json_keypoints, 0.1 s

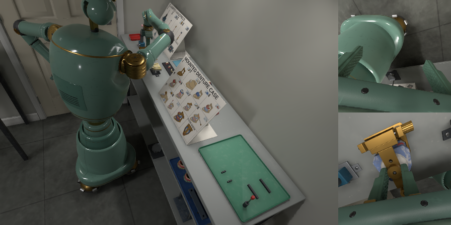R 582 -22 957, 1 -1 -100, -77 -63 0, 24. L 113 339 650, -8 -26 -96, 96 24 -15, 110. Base. Camera -638 -720 1744, 65 24 -72, 45 -88 11
{"right": {"points": [580.7, -20.0, 1076.9, 598.5, -7.8, 956.8, 564.7, -35.5, 957.0]}, "left": {"points": [122.8, 370.1, 765.7, 175.3, 354.3, 640.7, 50.5, 323.6, 659.7]}, "base": [0.0, 0.0, 0.000]}

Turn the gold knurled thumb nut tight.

{"right": {"points": [581.3, -19.7, 1073.4, 590.2, -15.4, 953.4, 573.8, -27.5, 953.4]}, "left": {"points": [122.9, 369.9, 765.6, 175.4, 354.2, 640.6, 50.6, 323.4, 659.6]}, "base": [0.0, -0.1, 0.000]}
